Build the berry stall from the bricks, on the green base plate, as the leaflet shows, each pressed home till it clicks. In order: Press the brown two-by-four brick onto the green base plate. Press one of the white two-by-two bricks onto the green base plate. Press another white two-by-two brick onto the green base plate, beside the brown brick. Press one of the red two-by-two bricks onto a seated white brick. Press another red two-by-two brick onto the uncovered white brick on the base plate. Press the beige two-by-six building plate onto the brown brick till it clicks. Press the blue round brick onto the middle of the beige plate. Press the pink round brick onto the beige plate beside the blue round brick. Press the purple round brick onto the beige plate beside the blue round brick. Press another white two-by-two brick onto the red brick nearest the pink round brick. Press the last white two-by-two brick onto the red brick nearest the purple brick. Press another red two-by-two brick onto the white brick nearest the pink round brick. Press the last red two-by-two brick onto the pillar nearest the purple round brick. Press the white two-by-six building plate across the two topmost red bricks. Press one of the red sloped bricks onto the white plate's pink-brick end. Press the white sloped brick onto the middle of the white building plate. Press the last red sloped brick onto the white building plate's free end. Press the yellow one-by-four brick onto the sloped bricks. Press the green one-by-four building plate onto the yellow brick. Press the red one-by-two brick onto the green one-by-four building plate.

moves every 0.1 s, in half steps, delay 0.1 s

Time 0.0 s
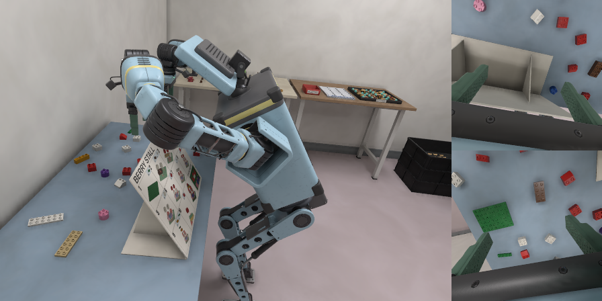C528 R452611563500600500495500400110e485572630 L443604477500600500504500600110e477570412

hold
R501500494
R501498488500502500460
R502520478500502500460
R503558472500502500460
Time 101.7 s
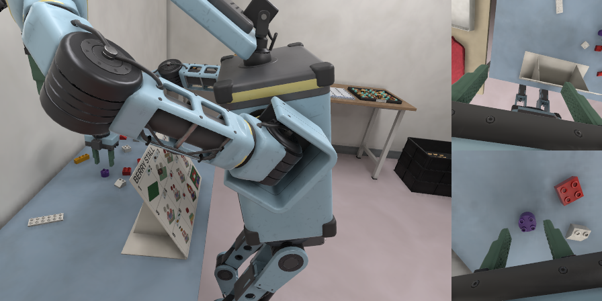C528 R399660498500600500599500483050e460573531 L426547397500600500502500600110e465528342

hold
hold
hold
R500500500
hold
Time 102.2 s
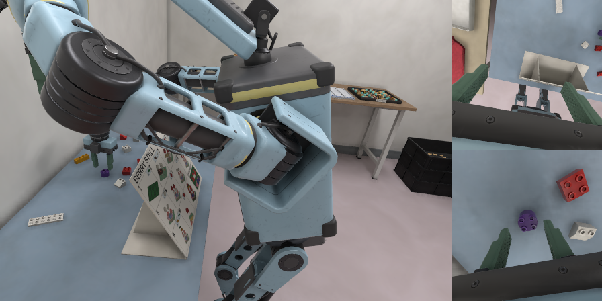C528 R399661498500600500598500482050e460574531 L426547397500600500502500600110e465528342

R502506502
R504516504
R506526503
R504530502
R502526500
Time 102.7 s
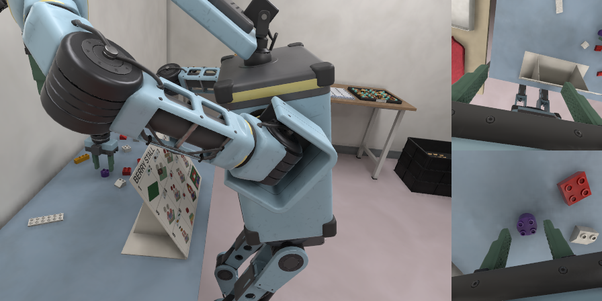C528 R400665499500600500598500482050e461577531 L426547397500600500502500600110e465528342

R498516500
hold
R500502500
hold
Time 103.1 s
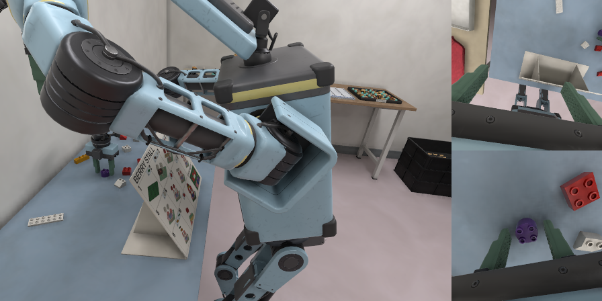C528 R400668499500600500598500482050e460578530 L426547397500600500502500600110e465528342

R502500500500500500460
R502500500500500500460
R500500500500500500460
R498500500500500500467
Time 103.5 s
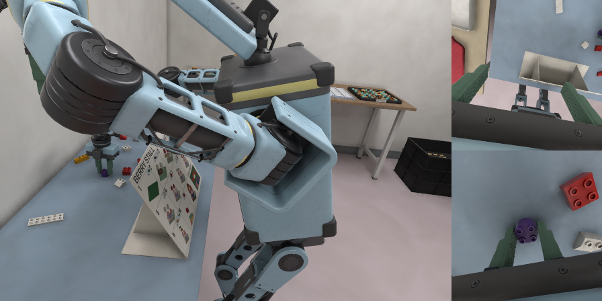C528 R400668499500600500598500482030e461578530 L426547397500600500502500600110e465528342

hold
hold
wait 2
R502488500
R502476504
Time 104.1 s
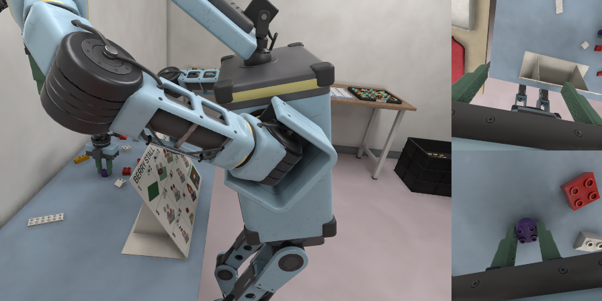C528 R400667499500600500598500483030e461577530 L426547397500600500502500600110e465528342

R510462521500498500500
R520454542
R530458568500498500500
R538472585500496500500
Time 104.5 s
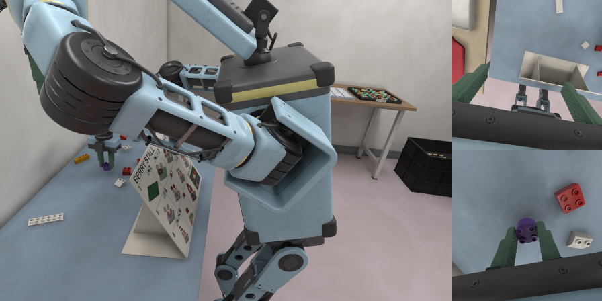C528 R403659505500600500599500484030e465571541 L426547397500600500502500600110e465528342

R540480593500496500500
R542484593500496500500
R542488593502496500500e550480564
R542490593502496498500e553482558
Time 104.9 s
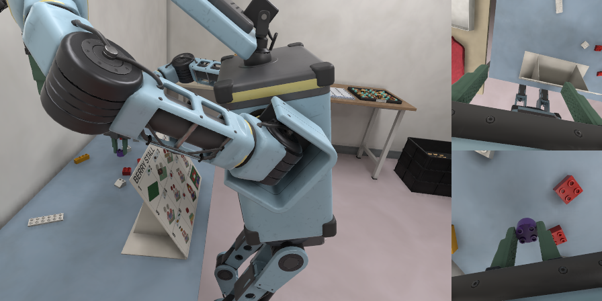C528 R412655525499600500599501487030e476566557 L426547397500600500502500600110e465528342

R542488593500496498500e555488555
R542488593500496500500
R542492593500496500500
R540488593500496500500
